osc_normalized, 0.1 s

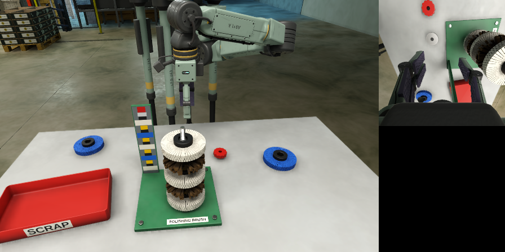R 540 -333 236, 0 0 -100, 82 -57 0, 66. Base. Camera 1049 -675 563, -69 47 -54, 58 82 -3

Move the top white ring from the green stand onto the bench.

[0.037, -0.030, 0.075, 0.000, 0.001, -0.118, -0.10, 0.000, 0.000, 0.000]
